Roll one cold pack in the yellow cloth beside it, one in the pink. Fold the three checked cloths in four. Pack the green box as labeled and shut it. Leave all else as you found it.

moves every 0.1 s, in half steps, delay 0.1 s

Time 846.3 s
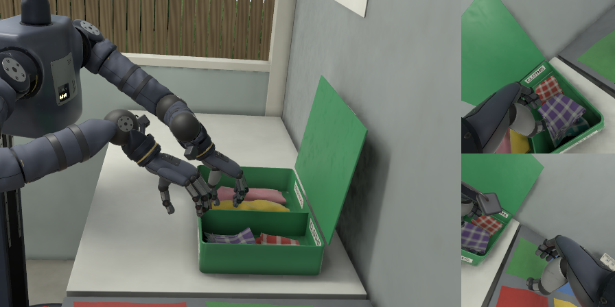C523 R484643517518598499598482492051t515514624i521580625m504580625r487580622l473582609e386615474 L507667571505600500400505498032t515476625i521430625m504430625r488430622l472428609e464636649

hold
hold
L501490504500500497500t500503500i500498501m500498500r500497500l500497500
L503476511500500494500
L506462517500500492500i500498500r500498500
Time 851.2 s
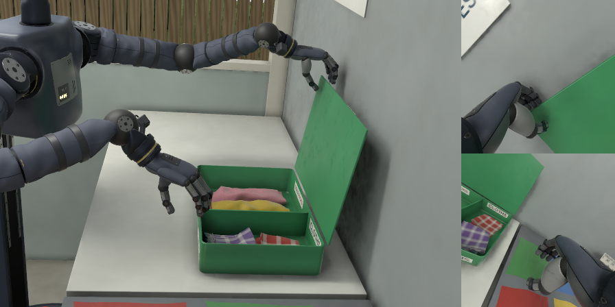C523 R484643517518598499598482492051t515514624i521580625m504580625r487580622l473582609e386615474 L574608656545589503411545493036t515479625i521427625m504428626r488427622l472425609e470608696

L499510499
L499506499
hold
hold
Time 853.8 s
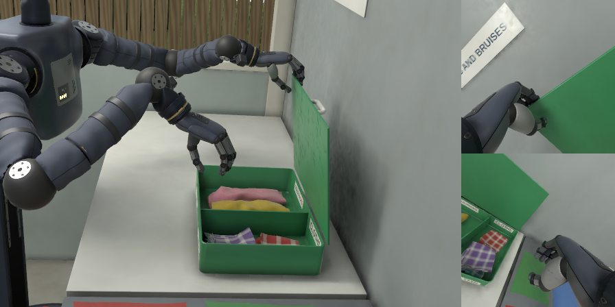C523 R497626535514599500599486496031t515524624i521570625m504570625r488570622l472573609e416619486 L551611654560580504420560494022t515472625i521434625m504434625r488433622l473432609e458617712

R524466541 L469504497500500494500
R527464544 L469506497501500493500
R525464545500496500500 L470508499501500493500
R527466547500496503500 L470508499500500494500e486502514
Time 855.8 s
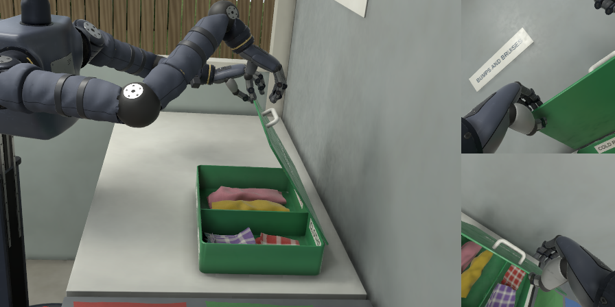C523 R526601591504600500600496506031t515524624i521570625m504570625r488570622l472573609e456593534 L524620652573568505432574495023t515472625i521434625m504434625r488433622l473432609e445625722

R518502541500498500500e507486538 L487510499
R514502531 L490508499501500499500t500500499
R509504523
L499502499
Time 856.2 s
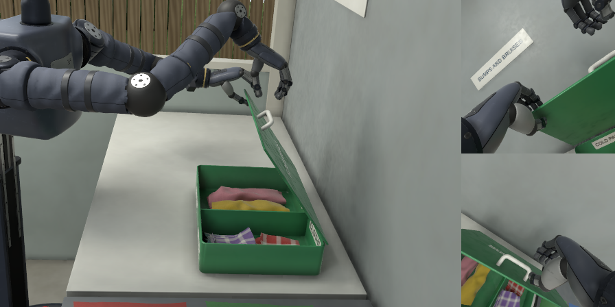C523 R530602600503600500600497507031t515524624i521570625m504570625r488570622l472573609e458591542 L522622652574567505433574495023t515472625i521434625m504434625r488433622l473432609e443626723

hold
L499500499
R500500500 Lt500499500
hold
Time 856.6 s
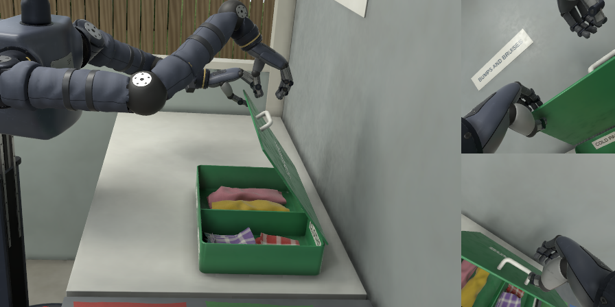C523 R530602601504600500600496507031t515524624i521570625m504570625r488570622l472573609e458590543 L521622652574567505433574495023t515473624i521434625m504434625r488433622l473432609e443626723

hold
R500506503t500501500m500499500r500498500l500497500
R501512507t500506499i500497499m500498499
R503522511t500501500i500499500m500499500l500498500 Lt500499501
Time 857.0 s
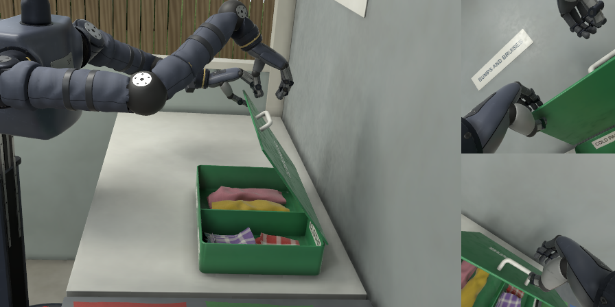C523 R530602602504600500600496507031t515524624i521570625m504570625r488570622l472572609e458591544 L521622652574567505433574495023t515473624i521434625m504434625r488433622l473432609e443626723

R504526516t500504500i500498500m500499500
R503530517t500498501i500500501
R504530516t500502500i500499500 Lt500498500
R503530511t500498500
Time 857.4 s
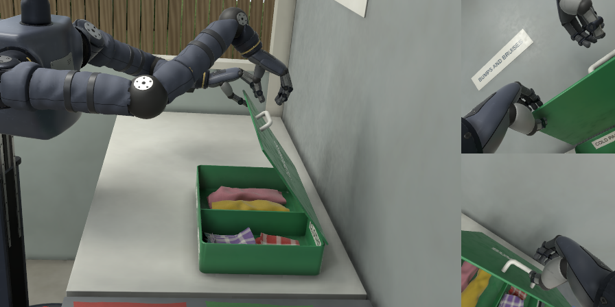C523 R531607605504600500600496507026t515527624i521568625m504568625r488569622l472570609e458594545 L521622652574567505433574495024t515473625i521434625m504434625r488433622l473432609e443626723

R503528506t500499500
R500526503
R499526501i500501500 Lt500498499
R500524503
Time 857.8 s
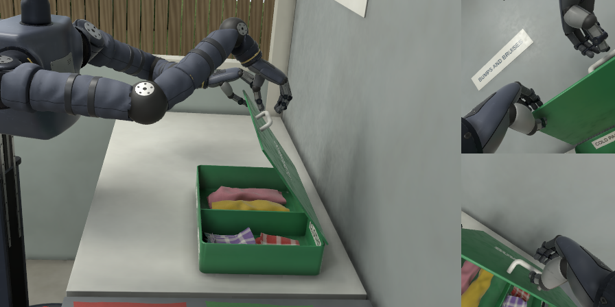C523 R531614607504600500600496507027t515526624i521567625m504568625r488569622l472570609e458597546 L521622652574567505433574495023t515473625i521434625m504434625r488433622l473432609e443626723

R501522501
R501520501
R500516500
R499512499
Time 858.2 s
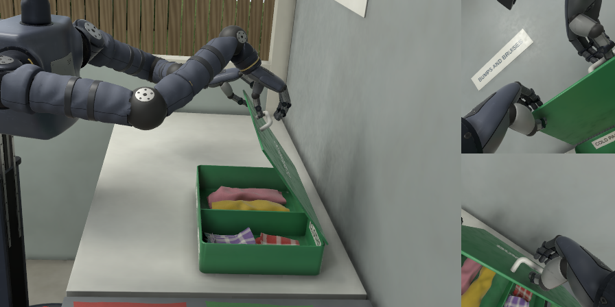C523 R531618607504600500600496507027t515526624i521568625m504568625r488569622l472570609e458600546 L521622652574567505433574495023t515472624i521434625m504434625r488433622l473432609e443626723

R499508499 Lt501498499
hold
hold
R500500500
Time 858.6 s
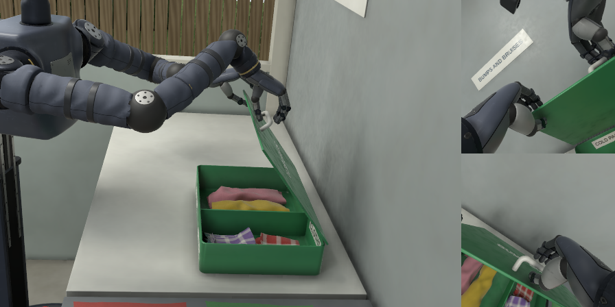C523 R531620607504600500600496507027t515526624i521568625m504568625r488569622l472570609e458601545 L521622652574567505433574495023t515472624i521434625m504434625r488433622l473432609e443626723

Lt500498500
Rt500503500i500497500m500496500r500496500l500496500
Rt500504500i500496500r500495500l500495500
Rt500504500m500495500r500495500l500495500
Rt500504500i500496500m500495500r500495500l500495500
Rt500503500i500496500m500495500r500495500l500495500
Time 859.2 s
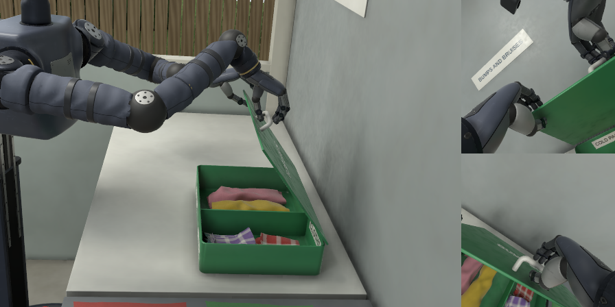C523 R531620607504600500600496507020t515529624i521565625m504564625r488564622l472566609e458601545 L521622652574567505433574495023t515472624i521434625m504434625r488433622l473432609e443626723

Rt500503500i500496500m500495500r500495500l500495500
Rt500504500i500496500m500495500r500495500l500495500
Rt500504500i500496500m500495500r500495500l500495500
Rt500504500i500496500m500495500r500495500l500495500
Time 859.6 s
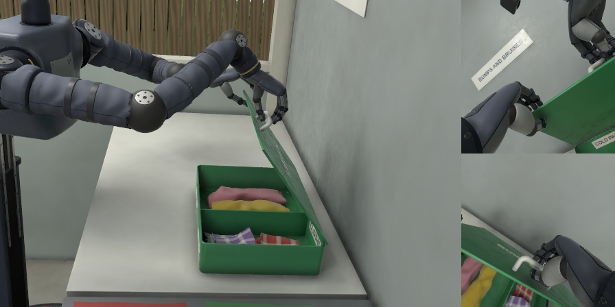C523 R531620607504600500600496507011t515533624i521560625m504558625r488558622l472560609e458601545 L521622652574567505433574495023t515472624i521434625m504434625r488433622l473432609e443626723

Rt500499500i500496500m500499500r500500499l501495500
Ri500496500
Ri500495500r500501499
Rt500506499i500498499m500497499r500499500l500498500
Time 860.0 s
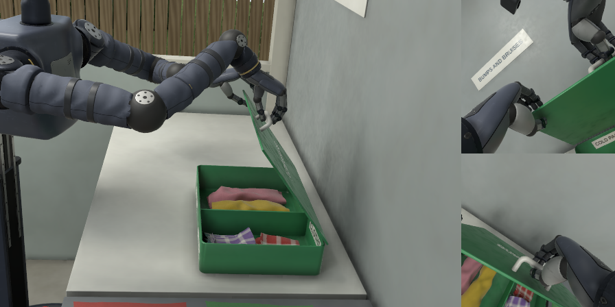C523 R532620607504600500600496507008t515533624i521556626m504556626r487558621l473554609e458601546 L521622652574567505433574495023t515472624i521434625m504434625r488433622l473432609e443626723

Rt501516495i499494497m500495498r500499500
Rt502524491i499489495m500493497r501497499
Rt503525489i499487494m501492496r501496499 Lt500497500
Rt503523490m501492496l501498499
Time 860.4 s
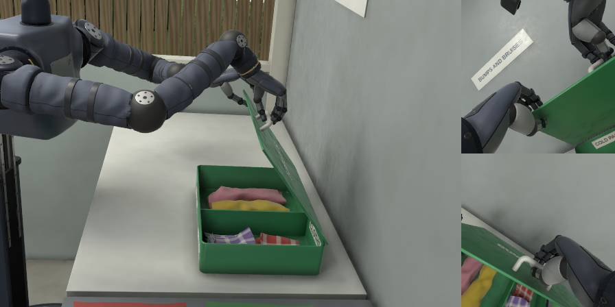C523 R532621607504600500600496507002t515537623i521554625m504555625r488557622l472553609e458601546 L521622652574567505433574495023t515472624i521434625m504434625r488433622l473432609e443626723

hold
Rt502522491r500496498
hold
Lt499499500
Lt499503500i500496500m500497500r500497500l500497500
Lt500513500i500488500m500488500r500488500l500488500
L499498501t500518499i500486500m500486500r500488500l500486500
Lt500513499r500489500l500490500
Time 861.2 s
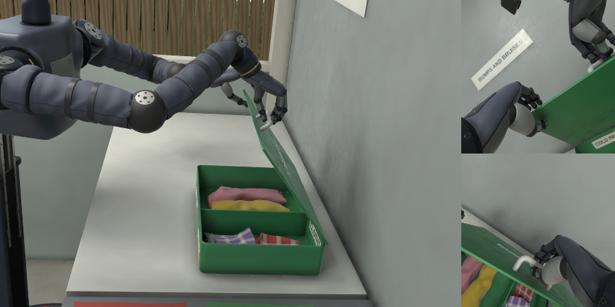C523 R532621607504600500600496508002t516537624i521554625m504554625r487557621l472553609e458601545 L522622652574567505433574495036t515478625i521427625m504427626r488427622l473424610e443626723

Lt500505500l500496500
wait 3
L497498500
hold
Ri499489496l502498499
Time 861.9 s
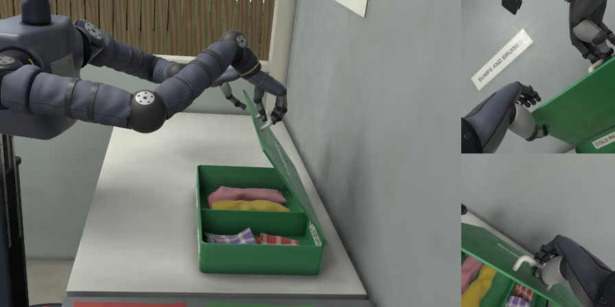C523 R532621607504600500600496508002t516537624i521554625m504554625r487557621l472553609e458601545 L521622652574567505433574495052t515487625i521420625m504419626r488419622l473417610e443626723

L497496503
hold
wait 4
L496498499
hold
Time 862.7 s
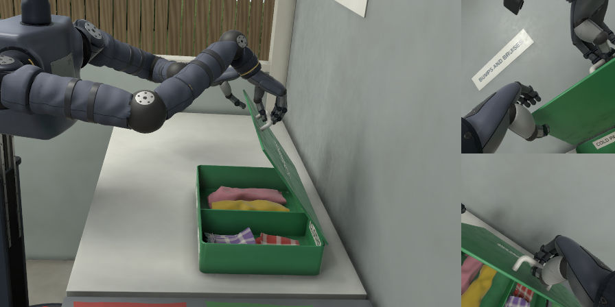C523 R532621607504600500600496508002t516537624i522554625m504555625r487557621l473553609e458601545 L521622652574567505433574495052t515487625i521420625m504419626r488419622l473417610e443626724

hold
hold
L499500510
L497500520
L497498528
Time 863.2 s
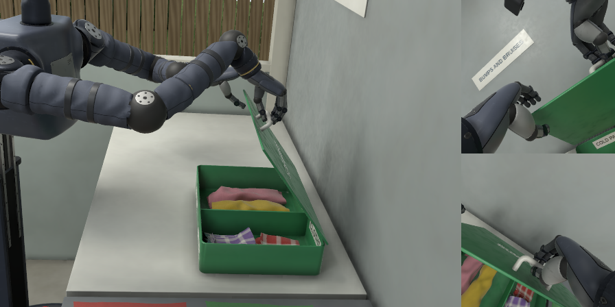C523 R532621607504600500600496508002t516537624i522554625m504554625r487557621l473553609e458601545 L521622653574567505433574495052t515487625i521420625m504419626r488419622l473417610e442625724

L496498533
L496498535e476472527
L496500535e473470530
L496500538
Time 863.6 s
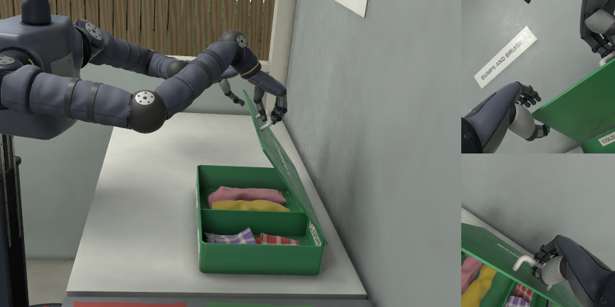C523 R532621607504600500600496508002t516537624i522554625m504555625r487557621l473553609e458602545 L520622659574567505433574495052t515487625i521420625m504419626r488419622l473417610e437621730

L494498542
L494498548
L494498551
L494500554
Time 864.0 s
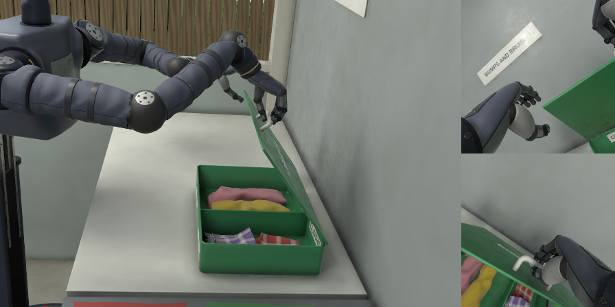C523 R532621607504600500600496508002t516537624i522554625m504555625r487557621l473553609e458602545 L520622668574567505433574495052t515487625i521420625m504419626r488419622l473417610e430614737

L494498554
R494498500 L496498541
R492500500 L496500527499498501500
R484504499500500497500 L496504527500498503500
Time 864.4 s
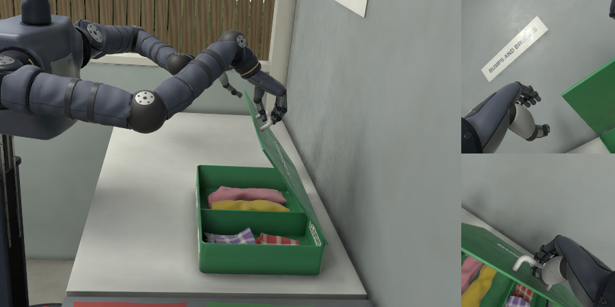C523 R531621607504600500600496508002t516537624i522554625m504555625r487557621l473553609e458602545 L519622679574567505433574495052t515487625i521420625m504419626r488419622l473417610e421605742

R479508499501500496500 L494506534500498506500
R470514499501502496500r501496498l500499499 L494512537499498507500
R467518499500502494500 L493516535500498508500
R460524497501502493500 L494526531500496511500
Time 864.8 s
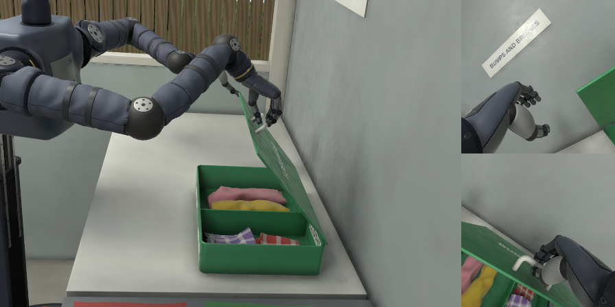C523 R528623607506600500600494508002t516537624i522554625m504555625r488557621l473553609e457605542 L518623685572570506431572494052t515487625i521420625m504419626r488419622l473417610e416598744

R455530497501500493500e489528466 L494534528499496513500
R453534499501500493500 L494540525499496513500
R456536499501502493500 L494540523499496513500
R459536499501502493500 L496540518499496513500
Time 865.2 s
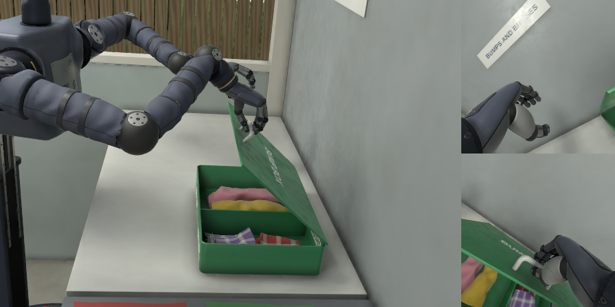C523 R519630606512599501599488508002t516537624i522554625m504554625r488557621l473553608e455611535 L517631692565576507425565491052t515487625i521420625m504419626r488419622l473417610e413595745

R462536499501500493500 L496540516499498516500
R465536499501500493500 L496540513499498516500
R466536497500502494500 L494538511499498513500
R467536499500502494500t503522491i498491496r500497499l501499500 L494534508497498511500
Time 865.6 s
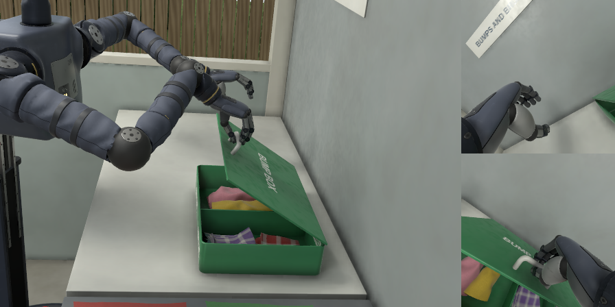C523 R512638605518598501598482508002t515537624i522554625m504554625r488556621l473553608e451619530 L516640695556582508418557489052t515487625i521420625m504419626r488419622l473417610e413595745

R470536499501500493500 L496530507499498510500
R473536499501500493500 L494528506499498510500
R473538499503502494500e484522484 L494526506499498510500
R476538499501502496500 L496524504500498508500
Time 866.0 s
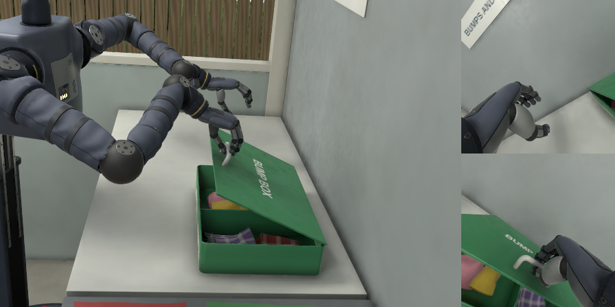C523 R506646605523597501597477508001t515538623i520554625m504554625r488557621l473553609e448625527 L515647697550587507414550487052t515487625i521420625m504419626r488419622l473417610e414596745

R479536499500500494500 L496520504500498508500
R482534499500500494500 L496516501
R482534499503502494500 L496514501499500504500
R484532499 L496512501
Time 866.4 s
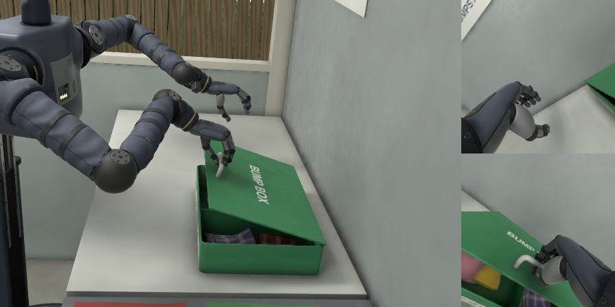C523 R502654605528596501596472508000t515538623i520554624m504553625r488557621l473553609e445630525 L514652698545589507412545486052t515487625i521420625m504419626r488419622l473417610e414598745

R486530500501500496500 L497510503500500503500
R487528499501500496500 L499508501500500503500
R489526500501500496500 L499506499
R489524500501502496500 L497504500499500501500
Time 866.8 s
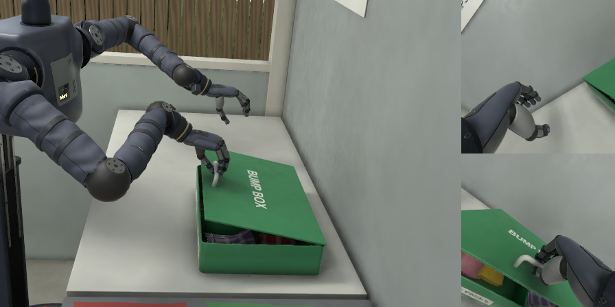C523 R499661605531595502595469508000t515538623i520553624m504553625r488556621l473554609e441634523 L514654698542590507411543486052t515487625i521420625m504419626r488419622l473417610e414598745

R492522500501502496500 L497504500
R492522500e493508496
R493518499503500497500e493506496 L497502500501500501500
R494514500e493508496
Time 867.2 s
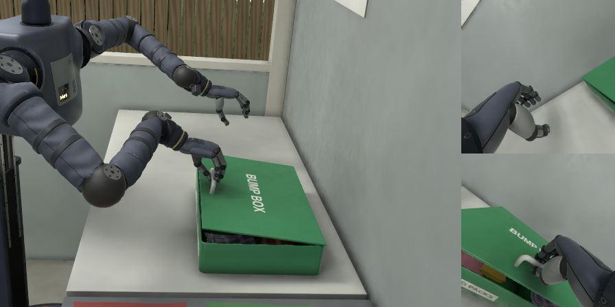C523 R498667605534594502594466508000t515539623i520553624m505553624r488556621l473554609e439637522 L513655698542591506410542486052t515487625i521420625m504419626r488419622l473417610e415598745

R494516500501502499500e493510499 L499500499
R496514499501502499500 L499500499
R497512500
R497508500501500499500
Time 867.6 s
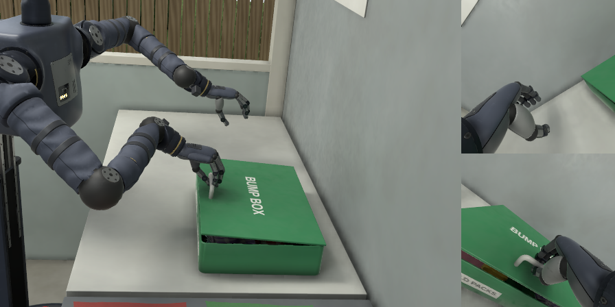C523 R497670604535594502593465507000t515539623i520553624m505553624r488556621l473554609e438638522 L513656698541591507410542486052t515487625i521420625m504419626r488419622l473417610e415599745

R497506500503500497500i501492497m500495498r500496498l499498499 L500500500
R497504500
R497504500i500493497
Ri499494498m500496498
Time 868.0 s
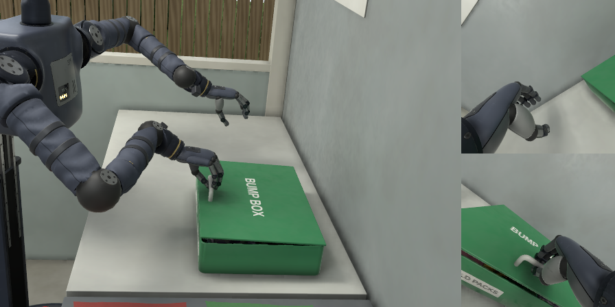C523 R497671604537593502593463508000t516539623i521553624m504552624r487556620l473554608e437640522 L513656698541591507410542486052t515487625i521420625m504419626r488419622l473417610e415599745

hold
hold
R497500500i500493497
R497504500501502499500
R497506500
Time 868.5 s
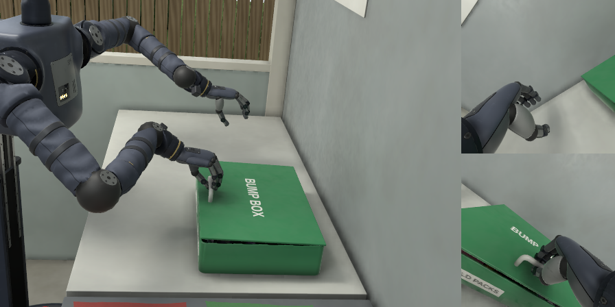C523 R497672604537593502593463508000t515539623i521553624m504552624r487556620l473554608e437640522 L513656698541591507410542486052t515487625i521420625m504419626r488419622l473417610e415599745

R497504500i499494498
R497504500
R497504500
R497502500501502499500
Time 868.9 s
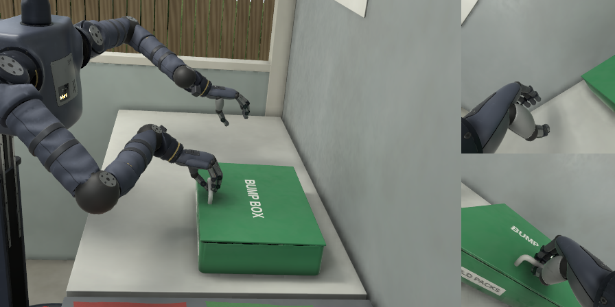C523 R497674604537593502593463508000t515539623i521553625m504552624r487556620l473554608e436641522 L513656698541591507410542486052t515487625i521420625m504419626r488419622l473417610e415599745

Ri500493497r501497499
hold
hold
Rt501510496i499497499m500498499r500498499l500499500 Lt500505500i500495500m500495500r500495500l500497500
Rt499500500i499500500m500499500r499500500l499500500
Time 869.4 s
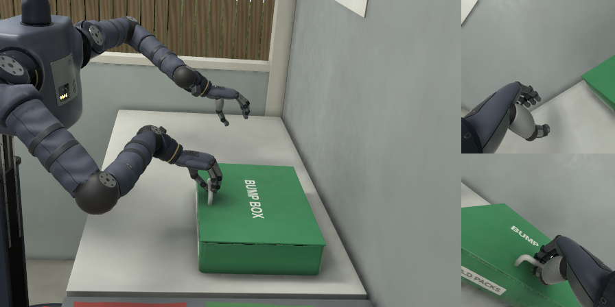C523 R497674604538593502592462507000t516539623i522553624m504552624r488556621l473554608e436641522 L513656698541591507410542486052t515487625i521420625m504419626r488419622l473417610e415599745

Rt500498500i500502500m500502500r500501500l500502500 Ll500497500
Rt500498500i500503500m500503500r500503500 Li500498500l500497500
Rt500497500i500504500m500504500r500504500l499505500
Rt500492500i500509500m500510500r500508500l499510500
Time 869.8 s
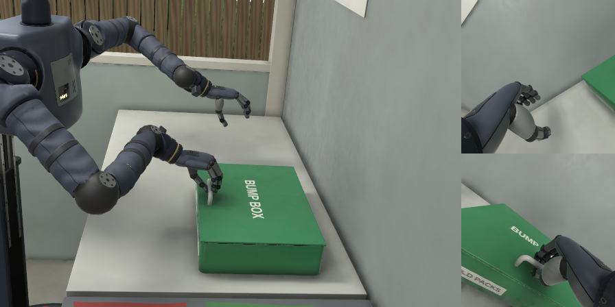C523 R496674605538593502592462507005t515536624i521556625m504555625r488559621l473556608e436641522 L513656698541591507410542486062t515491625i521415625m504415626r488414622l472412610e415599745

Rt500482500i500516500m500517499r500511500l499515501
Rt500477500i500523500m500520500r500523501l499520502
Rt500479501i500522501m500521501r500518501l498522501
Rm500515501r500515500l501514500
